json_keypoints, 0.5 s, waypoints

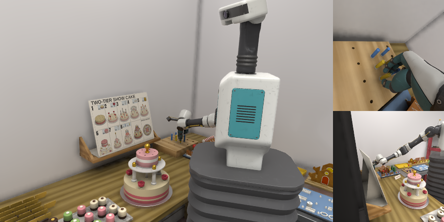R 321 -778 88, 1 -6 -100, 21 -98 6, 15, tips 15 30 124, 24 60 125, 6 60 126, -10 40 66, -21 39 60. Base. Camera 69 837 691, 21 -95 -25, -97 -23 4
{"arm": {"points": [320.0, -770.4, 208.1, 317.6, -761.0, 87.2, 324.8, -795.0, 89.4], "thumb": [15.4, 30.3, 124.5], "index": [24.0, 60.1, 125.4], "middle": [6.3, 60.2, 125.6], "ring": [-9.9, 40.3, 65.8], "little": [-21.2, 38.8, 59.9]}, "base": [0.0, 0.0, 0.000]}

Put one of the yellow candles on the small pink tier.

{"arm": {"points": [319.8, -770.3, 207.8, 319.0, -768.1, 87.4, 323.2, -787.7, 88.7], "thumb": [14.5, 34.1, 124.7], "index": [24.2, 50.0, 125.6], "middle": [6.3, 54.1, 125.9], "ring": [-10.2, 40.7, 65.1], "little": [-20.9, 38.7, 60.0]}, "base": [0.1, 0.1, 0.000]}
